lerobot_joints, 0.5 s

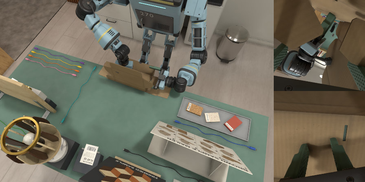R joints 126 15 -126 99 91 -53 67, 493 -62 876, 15 4 -99, 26 -97 0, 39. L joints 43 20 -13 90 106 -81 120, 483 98 947, -3 -100 -8, 98 -1 -20, 108. Torso joints 446. Base. Camera 1061 320 1913, -41 -22 -88, -38 92 -6
{"right_j1.pos": 125.9, "right_j2.pos": 15.1, "right_j3.pos": -125.9, "right_j4.pos": 98.7, "right_j5.pos": 90.9, "right_j6.pos": -53.0, "right_j7.pos": 66.5, "right_grip.pos": 36, "left_j1.pos": 43.2, "left_j2.pos": 19.9, "left_j3.pos": -12.6, "left_j4.pos": 90.3, "left_j5.pos": 106.4, "left_j6.pos": -80.8, "left_j7.pos": 119.6, "left_grip.pos": 98, "t1.pos": 446.2, "forward.pos": 0.0, "left.pos": 0.0, "turn_left.pos": 0.0}

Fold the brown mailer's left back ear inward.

{"right_j1.pos": 124.9, "right_j2.pos": 14.9, "right_j3.pos": -126.5, "right_j4.pos": 98.0, "right_j5.pos": 90.3, "right_j6.pos": -52.4, "right_j7.pos": 65.8, "right_grip.pos": 36, "left_j1.pos": 42.3, "left_j2.pos": 19.0, "left_j3.pos": -12.3, "left_j4.pos": 88.6, "left_j5.pos": 106.0, "left_j6.pos": -81.8, "left_j7.pos": 109.8, "left_grip.pos": 90, "t1.pos": 445.1, "forward.pos": 0.0, "left.pos": 0.0, "turn_left.pos": 0.0}
